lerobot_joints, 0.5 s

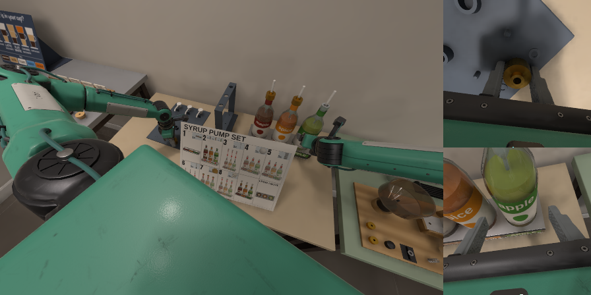R joints 98 20 -126 104 -155 51 -73, 670 -25 170, 74 22 -63, 28 -96 0, 90. L joints 75 87 -113 105 78 -53 -26, 391 551 21, 1 -1 -100, -75 -67 0, 36. Torso joints 631. Base. Head 35 54. Camera 114 44 692, 47 33 -82, 57 -82 0
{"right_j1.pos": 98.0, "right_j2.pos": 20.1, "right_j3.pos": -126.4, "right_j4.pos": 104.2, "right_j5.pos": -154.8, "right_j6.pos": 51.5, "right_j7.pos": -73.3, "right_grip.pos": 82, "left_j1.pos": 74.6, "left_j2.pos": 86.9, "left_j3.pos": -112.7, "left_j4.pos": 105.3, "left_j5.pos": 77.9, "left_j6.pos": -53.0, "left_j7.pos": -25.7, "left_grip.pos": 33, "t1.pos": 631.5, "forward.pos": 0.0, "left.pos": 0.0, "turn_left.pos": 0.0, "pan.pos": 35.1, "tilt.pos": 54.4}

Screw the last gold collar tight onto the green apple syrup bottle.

{"right_j1.pos": 98.0, "right_j2.pos": 20.1, "right_j3.pos": -126.4, "right_j4.pos": 104.3, "right_j5.pos": -154.9, "right_j6.pos": 51.5, "right_j7.pos": -73.3, "right_grip.pos": 82, "left_j1.pos": 77.5, "left_j2.pos": 90.9, "left_j3.pos": -108.0, "left_j4.pos": 109.5, "left_j5.pos": 79.7, "left_j6.pos": -60.6, "left_j7.pos": -26.6, "left_grip.pos": 24, "t1.pos": 631.5, "forward.pos": 0.0, "left.pos": 0.0, "turn_left.pos": 0.0, "pan.pos": 35.0, "tilt.pos": 54.4}
